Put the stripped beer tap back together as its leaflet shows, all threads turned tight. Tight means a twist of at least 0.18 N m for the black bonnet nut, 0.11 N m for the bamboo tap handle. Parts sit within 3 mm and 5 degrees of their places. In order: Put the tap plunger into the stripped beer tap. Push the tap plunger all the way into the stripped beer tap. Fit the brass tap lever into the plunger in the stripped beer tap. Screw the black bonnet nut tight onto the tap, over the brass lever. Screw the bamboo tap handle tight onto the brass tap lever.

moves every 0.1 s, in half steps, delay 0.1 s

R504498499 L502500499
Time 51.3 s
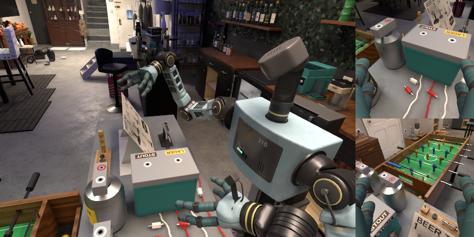C530 R456577447442535427423507564112t519434631i519566631m481566631r481434631e521625498 L519608340437541566573505568112t519566631i519434631m481434631r481566631e602643289

R504496499 L502496499
R504488499e500488500 L504488499e500488500
R503476501e500478500 L504476499e500478500
R503462501e500464500 L504464500e503464501
R504450500e500452500 L503452501e500454500
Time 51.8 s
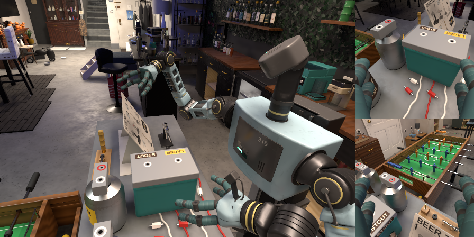C530 R456574447442535427423507564112t519434631i519566631m481566631r481434631e521622498 L519606340437541566573505568112t519566631i519434631m481434631r481566631e602640289

R504440499e499442503 L503440501e495444498
R504432499e497434503 L502434499e492440495
R502436499e497438503 L504438499e494442496
R502442499e498444501 L504442499e497446497
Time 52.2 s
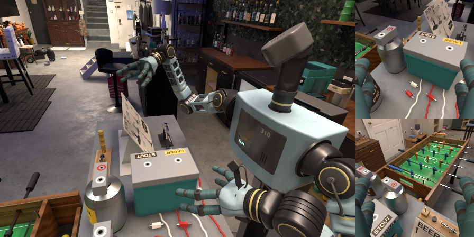C530 R456564447442535427423507564112t519434631i519566631m481566631r481434631e520611498 L519596340437541566573505568112t519566631i519434631m481434631r481566631e601630288

R502450499e500450500 L504448499e502450499
R504448499e500450500 L502448499e500450500
R504446500e500448500 L502448499e500448500
R504448500e500450500 L502448499e501448502
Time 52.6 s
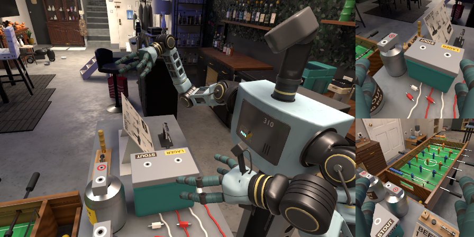C530 R456555447442535427423507564112t519434631i519566631m481566631r481434631e520602498 L519586340437541566573505568112t519566631i519434631m481434631r481566631e601621288

R503448501e500448500 L503448501e501448502
R502446499e500448500 L504446500e501448502
R504444499e500446500 L504446500e500446500
R504444499e500446500 L504446499e500446500
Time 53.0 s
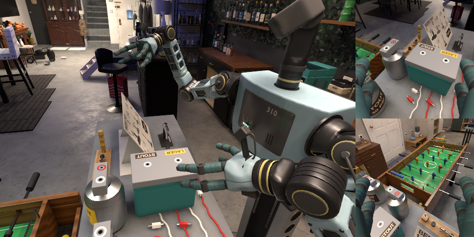C530 R455546447442535427423507564112t519434631i519566631m481566631r481434631e520593498 L519577340437541566573505568112t519566631i519434631m481434631r481566631e601612288

R504446499e500448500 L502448499e502448499
R504446499e500448500 L502446499e500448500
R504446499e500448500 L502448499e500448500
R504446500e500448500 L504446499e500448500
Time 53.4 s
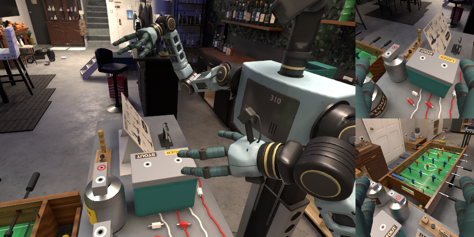C530 R456536447442535427423507564112t519434631i519566631m481566631r481434631e520584498 L519568340437541566573505568112t519566631i519434631m481434631r481566631e601602288

R503448501e500448500 L504448499e500448500
R503450501e502450499 L504450500e503450501
R504456499e503456497 L504456500e507454506
R504466499e502466495 L504468500e509462507
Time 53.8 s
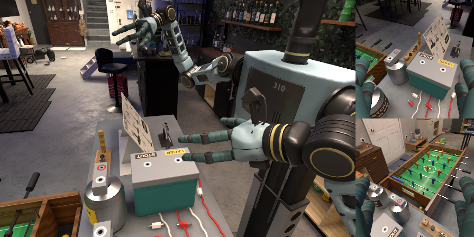C530 R455528447442535427423507564112t519434631i519566631m481566631r481434631e521575498 L519559340437541566573505568112t519566631i519434631m481434631r481566631e602594288

R504480499 L504480499e507476506
hold
hold
L502498499
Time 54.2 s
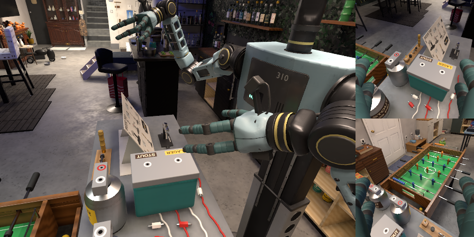C530 R456525447442535427423507564112t519434631i519566631m481566631r481434631e521573497 L519556340437541566573505568112t519566631i519434631m481434631r481566631e603591289

hold
hold
hold
B500500499
B501498494
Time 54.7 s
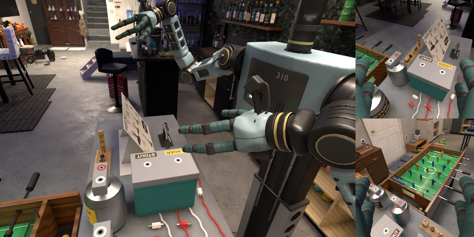C530 R456525447442535427423507564112t519434631i519566631m481566631r481434631e521573497 L519556340437541566573505568112t519566631i519434631m481434631r481566631e602591289

B503496486
B505493478
B506490469
B507487461
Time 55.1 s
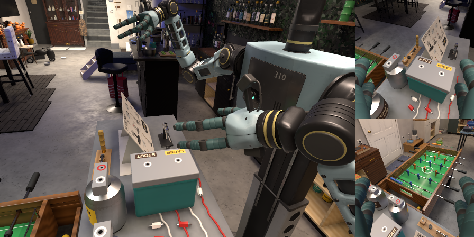C530 R456524454438535430427507568112t519434631i519566631m481566631r481434631e524573504 L515556345440541569577505564112t519566631i519434631m481434631r481566631e593591290

B509484453
B510482446
B511480440
B512479435
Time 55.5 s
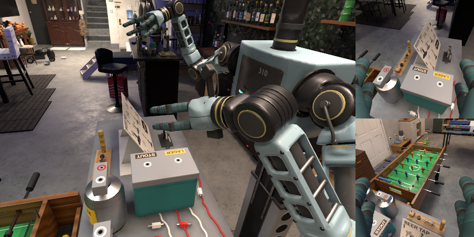C530 R459525480429535440438507578112t519434631i519566631m481566631r481434631e535573519 L501556363451541577585505552112t519566631i519434631m481434631r481566631e569591298

B513477430
B513475425
B513474422
B514474420
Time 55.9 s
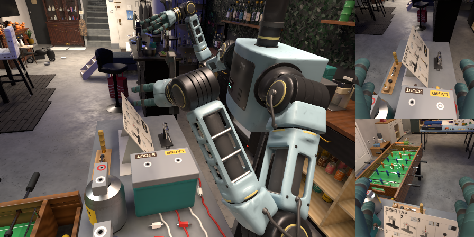C530 R471525515417535456456507589112t519434631i519566631m481566631r481434631e554573537 L486556391469541586595505532112t519566631i519434631m481434631r481566631e538591314

B514473418
B515473417
B515473418
B514473420
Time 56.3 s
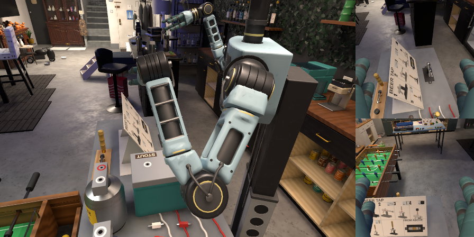C530 R494525551409535478479507598112t519434631i519566631m481566631r481434631e580573552 L478556428491541591600505508112t519566631i519434631m481434631r481566631e508591339

B513474422
B513476425
B513477430
B512478435
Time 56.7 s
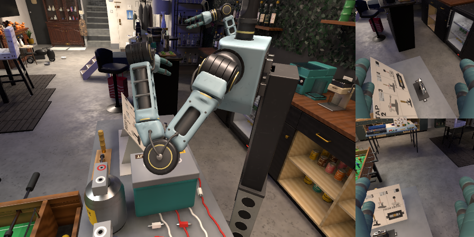C530 R523525579406535500503507600112t519434631i519566631m481566631r481434631e605573559 L478556462512541590599505484112t519566631i519434631m481434631r481566631e488591368

B511480440
B510483446
B509485453
B507487461
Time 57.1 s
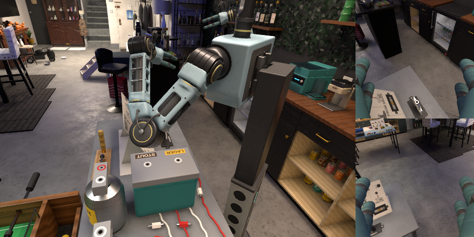C530 R548525595408535516520507598112t519434631i519566631m481566631r481434631e625573561 L484556488528541587594505467112t519566631i519434631m481434631r481566631e477591392

B506490469
B504493478
B503496486
hold
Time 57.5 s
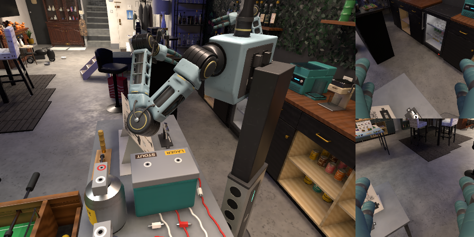C530 R561525601410535524528507596112t519434631i519566631m481566631r481434631e634573560 L488556500535541584591505459112t519566631i519434631m481434631r481566631e474591403

hold
hold
hold
hold
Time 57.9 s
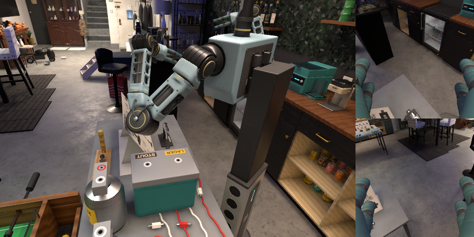C530 R561524600410535525529507596112t519434631i519566631m481566631r481434631e634573560 L488556500536541584591505459112t519566631i519434631m481434631r481566631e474591403

hold
L504498499
L508496499502504495500e497496499
L522488500504510488500e492490496
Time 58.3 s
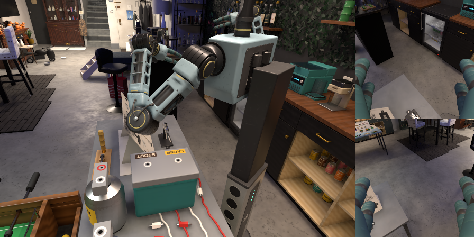C530 R562525601410535525529507596112t519434631i519566631m481566631r481434631e634573560 L488556500536541584591505459112t519566631i519434631m481434631r481566631e473591403

L536480504506518476500e486484492
L549468505507522463500e481476488
L556456507507526450500e477468485
L552444508507526433500e473460480
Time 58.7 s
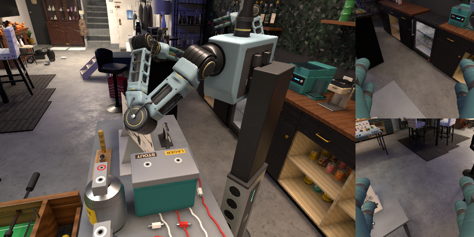C530 R561525601410535525529507596112t519434631i519566631m481566631r481434631e634573560 L495552501550532581586492450112t519566631i519434631m481434631r481566631e470587402

L537432512503520418500e472452476
L507426519498510403500e472446472
L467426532491496390500e473438467
L417440546482480379500e477434462
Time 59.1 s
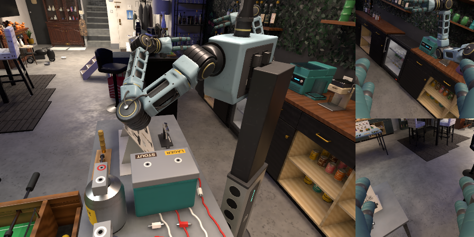C530 R562525601410535525529507596112t519434631i519566631m481566631r481434631e634573560 L501540504567503574567454441112t519566631i519434631m481434631r481566631e465577397

L360470559471460372500e481428460
L306512563461440369500e488426456
L258566549451420369500e494422455
L226624516439404373500e500422455
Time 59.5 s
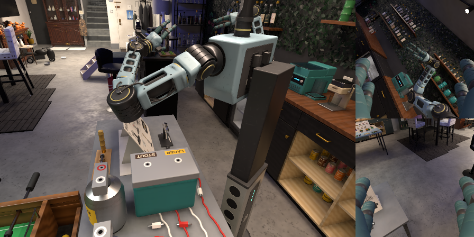C530 R562525601410535525529507596112t519434631i519566631m481566631r481434631e634573560 L476535515539477589525410465112t519566631i519434631m481434631r481566631e462565391

L214676467433394378500e506420453
L227710404428388384500e513426455
L259728343427386391500e518426452
L311730293427390397500
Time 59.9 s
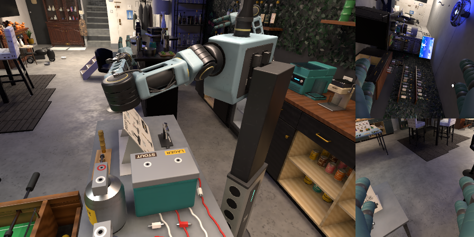C530 R561525601410535525529507596112t519434631i519566631m481566631r481434631e633573560 L427565510473511596464407500112t519566631i519434631m481434631r481566631e464552382

L367710261430396405500
L422680254437404413500
Re500502500 L468644266447416422500e525458471
L499610293455428431500e523470476
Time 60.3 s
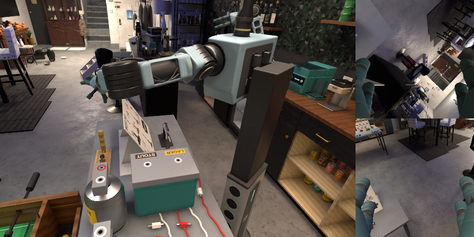C530 R561524600410535525529507596112t519434631i519566631m481566631r481434631e633573560 L403601470448566555420440496112t519566631i519434631m481434631r481566631e469541376

L518578331466442442500e521476481
L525554373475456456500e516484485
L522532417482472470500
L515514456490484485500
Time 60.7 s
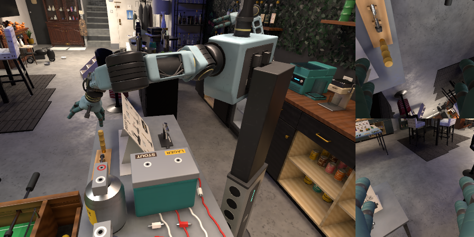C530 R561524600410535525529507596112t519434631i519566631m481566631r481434631e633573560 L405615442460588525409465476112t519566631i519434631m481434631r481566631e472538373

L508504482
hold
hold
hold
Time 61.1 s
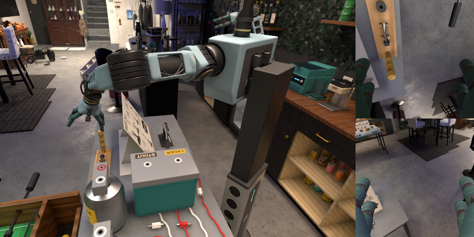C530 R561524600410535525529507596112t519434631i519566631m481566631r481434631e633573561 L406616439463591520409469473112t519566631i519434631m481434631r481566631e472537373

hold
hold
L504498499
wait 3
L503514503499502498500t500498501i500502501m500502501r500498501
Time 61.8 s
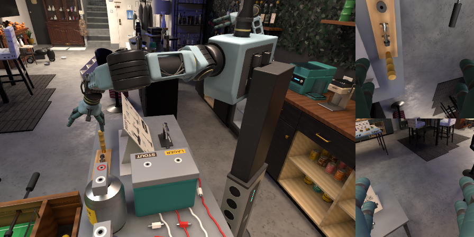C530 R561524600410535525529507596112t519434631i519566631m481566631r481434631e633573561 L407616439463591520409469473112t519566631i519434631m481434631r481566631e472537373

L504528509497502499500t500494502i500510503m500510503r500490503
L506540515494502496500t500496500i500504500m500504500r500495500
L504544516492500495500t500491499i500508499m500508499r500492499
L506544517491500493500t500492499i500506499m500506499r500494499
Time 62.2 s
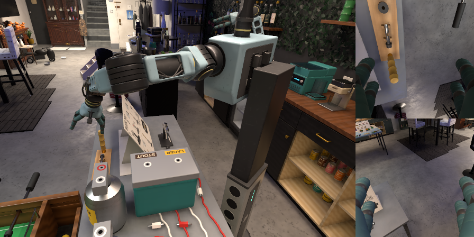C530 R561524600410535525529507596112t519434631i519566631m481566631r481434631e633573561 L407622441465592518408470475103t519559632i519441632m481441632r481559632e469541375

L506544517490500491500t500495501i500508502m500508502r500492502
L506542517491500493500t500498499i500502499m500502499r500498499
L504544518491500493500t500491499i500508499m500508499r500492499
L504544518493500494500t500491499r500493498
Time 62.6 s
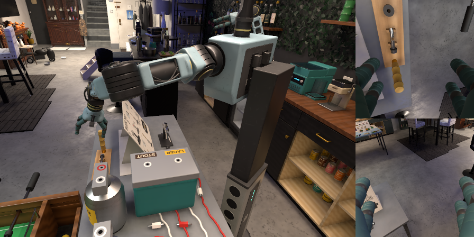C530 R561524600410535525529507596112t519434631i519566631m481566631r481434631e633573561 L408630444470594513407473477088t519552631i519448632m481448632r481552632e466548379

L504544518494500496500t500488500i500509499m500509499r500490499
L504544518496498495500t500495500i500509499m500509499r500496499
L504544518496500495500t500495500i500509500m500509500r500491500
L504544516496500495500t500495500i500505500m500505500r500494500
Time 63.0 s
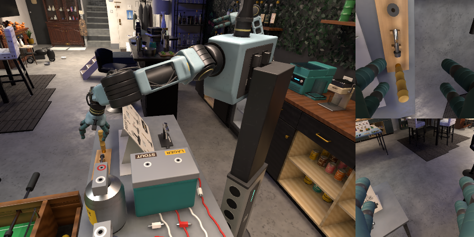C530 R561524600410535525529507596112t519434631i519566631m481566631r481434631e633573560 L408638447473596510406476477067t519542631i519458631m481459631r481543631e463555384

L504544516498500494500t500490500i500505500m500505500r500489500
L502544516497500493500t500495500i500505500m500505500r500495500
L501544515498500488500t500495500i500510500m500510500r500490500
L501544515496500484500t500495500i500510500m500510500r500495500
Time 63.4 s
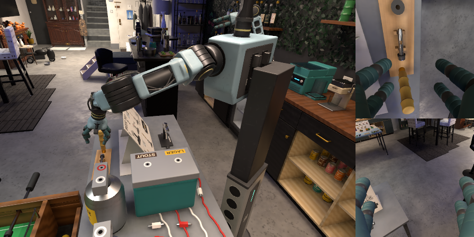C530 R561524600410535525529507596112t519434631i519566631m481566631r481434631e633573560 L409646450478597508405480478053t519534631i519465631m481465631r481534631e462561389

L501544515496498482500t500495500i500509500m500509500r500495500e485532546
L499546515493498481500t500495500i500505500m500505500r500495500
L497548516492500478500t500495500i500505500m500505500r500495500
L498556518491500476500t500495500r500495500
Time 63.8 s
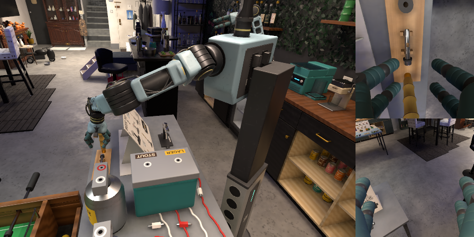C530 R561524600410535525529507596112t519434631i519566631m481566631r481434631e633573560 L409654453489599504403490477038t519528631i519473631m481473631r481528631e460567397

L500562517492500478500t500496499i500507499m500507499r500494499
L501552515494500485500t500491498i500514497m500514497r500487497
L503534507t500499500i500499500m500499500r500499500
L503516501t500502501i500496501m500496501
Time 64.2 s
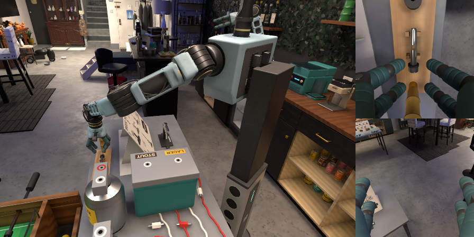C530 R561525601410535525529507596112t519434631i519566631m481566631r481434631e633573560 L409663455500600500402500478022t519520630i519482630m481482630r481519630e459573408

hold
L501500497500500500500
hold
hold
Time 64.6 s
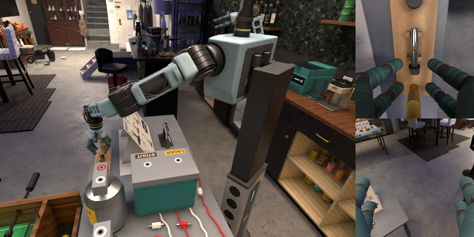C530 R561524600410535525529507596112t519434631i519566631m481566631r481434631e633573560 L409664455500600500402500478031t519524631i519477631m481477631r481523631e459574409

hold
L502522499
L502544499
L502556499
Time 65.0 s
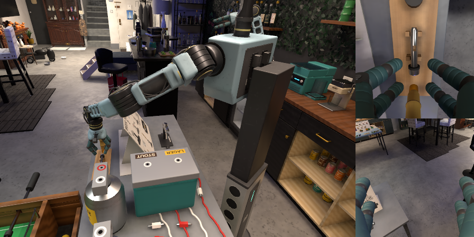C530 R561524600410535525529507596112t519434631i519566631m481566631r481434631e633573560 L409667455501600500402501478031t519524631i519476631m481476631r481524631e459576411

L502554499t500499500i500501500m500501500r500499500
L502542499t500496499i500507498m500507498r500494499
L502530499t500495500i500505500m500505500r500496500
L501518497t500495500i500505500m500505500r500496500
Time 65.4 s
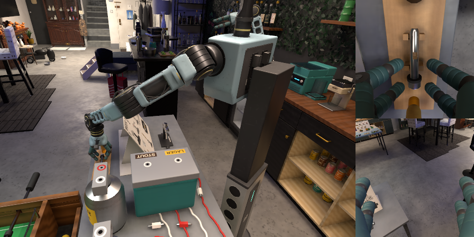C530 R561525601410535525529507596112t519434631i519566631m481566631r481434631e633573560 L409675456501600500402501478024t519521631i519481630m481481630r481520630e461580417

Lt500496501i500503501m500503501r500497501
Lt500495500i500504500m500504500r500496500
Lt500495500i500505500m500505500r500496500
Lt500494500i500505500m500501500r500498500
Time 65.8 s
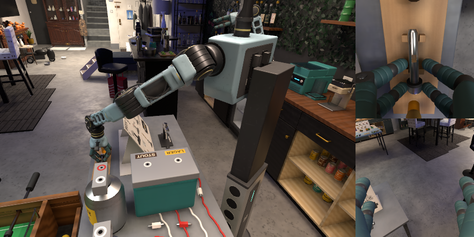C530 R561524601410535525529507596112t519434631i519566631m481566631r481434631e633573560 L409677456500600500402500478014t519515631i519485631m481483631r481517631e461580418

Lt500495500i500505500r500501500
Lt500498499i500503499m500505498r500496499
Lt500495497i500510496m500513496r500488496
Lt500491495i500516492m500519493r500482493
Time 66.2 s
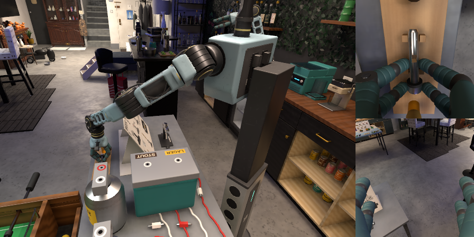C530 R561525601410535525529507596112t519434631i519566631m481566631r481434631e633573560 L409677455500600500402500478009t519512631i519487631m481484631r481517631e461580418

Lt500490495i500517492m500519492r500481492
Lm500518492
Li500515493
L502486499
L502466499
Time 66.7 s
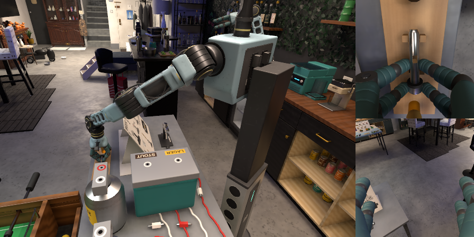C530 R561524601410535525529507596112t519434631i519566631m481566631r481434631e633573560 L409677455500600500402500478007t519511630i519488630m481485631r481516631e461580418

L501434497503500507500
L500404494504498518500
L503376490510492533500
L509356490515486546500
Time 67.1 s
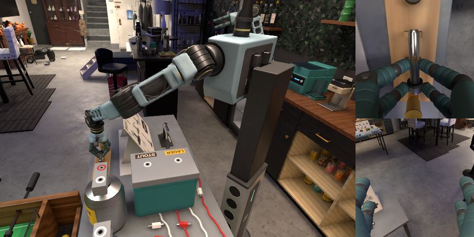C530 R561525601410535525529507596112t519434631i519566631m481566631r481434631e633573560 L408665455494600501403494477007t519511630i519488630m481485631r481516631e460572404

L517342494518482549500
L523336500518478536500
L531338508518476519500
L538342516515474505500
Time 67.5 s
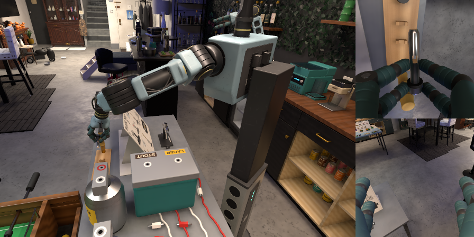C530 R561524600410535525529507596112t519434631i519566631m481566631r481434631e633573560 L410638454468594509410473465007t519511630i519488630m481485631r481516631e462557386

L552350523512478498500
L570360532511482494500
L590378545510490492500
L607400558509496490500
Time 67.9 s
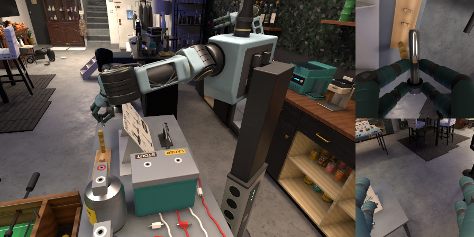C530 R561525601410535525529507596112t519434631i519566631m481566631r481434631e633573560 L419613459467594512416476452007t519511630i519488630m481485631r481516631e464548381

L621430572509502490500
L629460582509508490500e475526541
L630490590507514491500e468542557
L628514595507518491500e466554575
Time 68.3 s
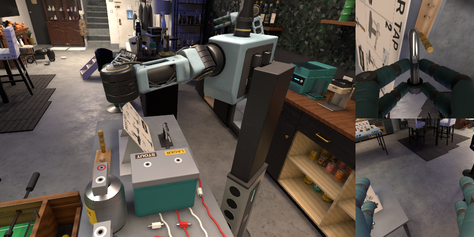C530 R561524600410535525529507596112t519434631i519566631m481566631r481434631e633573560 L440602471472594517414483452007t519511630i519488630m481485631r481516631e461552387

L624534597507518491500e469566589
L618550597507518491500t500492497e476572595
L612564594507518491500
L608574594509516490500
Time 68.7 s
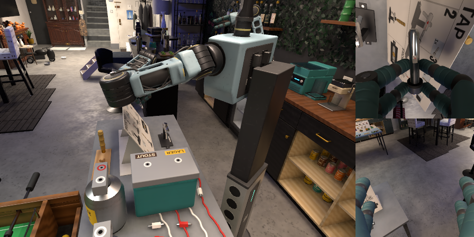C530 R561525601410535525529507596112t519434631i519566631m481566631r481434631e633573560 L461608488478595523409489461007t519511630i519488630m481485631r481516631e456564403

L604582594505514490500
L599588593496512489500
L592594591482510492500
L590602590464510494500
